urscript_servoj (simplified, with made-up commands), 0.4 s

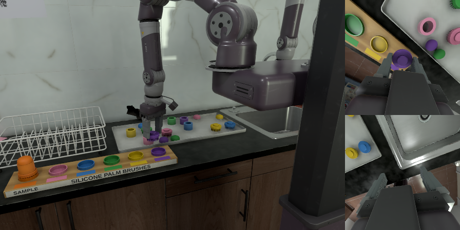R joints 12 9 50 115 -5 -1 5, 326 -244 200, 12 -3 -99, -21 -98 0, 94. L joints 29 44 33 106 -2 -9 2, 337 343 99, 9 5 -99, 49 -87 1, 54. Torso joints 914. Base. Camera -492 553 451, 89 -32 -31, -34 -94 -2
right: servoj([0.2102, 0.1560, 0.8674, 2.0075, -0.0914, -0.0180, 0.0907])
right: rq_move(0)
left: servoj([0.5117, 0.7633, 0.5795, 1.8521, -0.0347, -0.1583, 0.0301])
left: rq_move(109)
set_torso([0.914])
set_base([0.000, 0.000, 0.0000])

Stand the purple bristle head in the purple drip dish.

right: servoj([0.2107, 0.1513, 0.8723, 2.0049, -0.0892, -0.0161, 0.0881])
left: servoj([0.5223, 0.7928, 0.5875, 1.8293, -0.0160, -0.1779, 0.0158])
left: rq_move(121)
set_base([0.000, 0.000, 0.0002])
